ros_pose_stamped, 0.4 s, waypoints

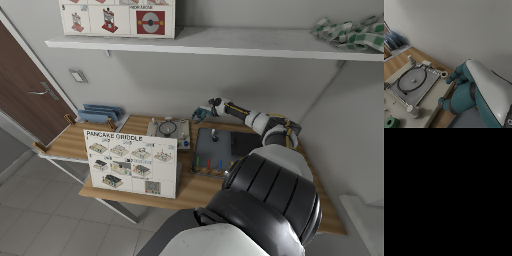R 453 -557 970, 36 61 -70, 86 -51 0, 20, tips 15 22 124, 15 72 125, 6 43 74, -10 40 66, -21 39 59. Base. Head -49 46. Camera 43 -70 1555, 46 -52 -72, -75 -66 0
pose: {position: {x: 0.4528, y: -0.5569, z: 0.9696}, orientation: {x: -0.801, y: -0.458, z: -0.333, w: 0.192}}
gripper: {position: 0.0203}
thumb: {thumb_x: 0.0150, thumb_y: 0.0221, thumb_z: 0.1242}
index: {index_x: 0.0149, index_y: 0.0718, index_z: 0.1254}
middle: {middle_x: 0.0062, middle_y: 0.0431, middle_z: 0.0737}
ring: {ring_x: -0.0100, ring_y: 0.0401, ring_z: 0.0658}
little: {little_x: -0.0211, little_y: 0.0386, little_z: 0.0592}
base: {forward: 0.0000, left: 0.0000, turn_left: 0.000}
head: {pan: -0.850, tilt: 0.800}

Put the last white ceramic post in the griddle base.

pose: {position: {x: 0.4504, y: -0.5563, z: 0.9708}, orientation: {x: -0.802, y: -0.458, z: -0.332, w: 0.192}}
gripper: {position: 0.0211}
thumb: {thumb_x: 0.0149, thumb_y: 0.0220, thumb_z: 0.1241}
index: {index_x: 0.0147, index_y: 0.0720, index_z: 0.1254}
middle: {middle_x: 0.0062, middle_y: 0.0436, middle_z: 0.0731}
ring: {ring_x: -0.0102, ring_y: 0.0410, ring_z: 0.0653}
little: {little_x: -0.0208, little_y: 0.0387, little_z: 0.0588}
base: {forward: -0.0469, left: -0.0203, turn_left: -0.102}
